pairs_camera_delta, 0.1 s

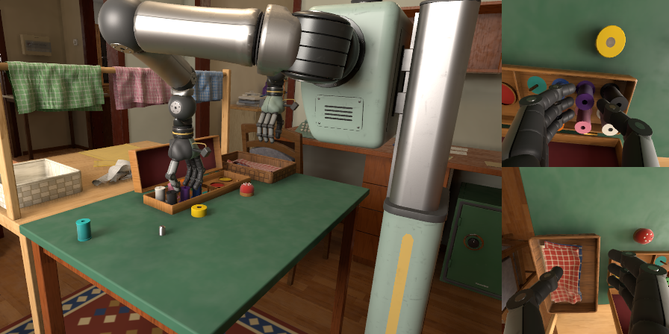R 79 -113 1222, -4 96 26, -52 20 -83, 69, tips 0 -44 145, 23 43 146, 0 43 147, -23 43 146. L -198 53 996, -3 95 30, -59 23 -77, 34, tips 0 26 145, 23 -24 146, 0 -25 147, -23 -24 146. Base. Camera 389, 4 -96 -27

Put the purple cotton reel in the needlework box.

R: position x=+0 y=+0 z=+0 grip=+1 thumb thumb_x=+0 thumb_y=+0 thumb_z=+0 index index_x=+0 index_y=+0 index_z=+0 middle middle_x=+0 middle_y=+0 middle_z=+0 ring ring_x=+0 ring_y=+0 ring_z=+0 | L: position x=+0 y=-11 z=-3 rotation rx=+0.1 ry=+0.0 rz=+0.0 grip=+2 thumb thumb_x=+0 thumb_y=+2 thumb_z=+0 index index_x=+0 index_y=-2 index_z=+0 middle middle_x=+0 middle_y=+0 middle_z=+0 ring ring_x=+0 ring_y=-2 ring_z=+0 | base forward=+0 left=+0 turn_left=+0.0
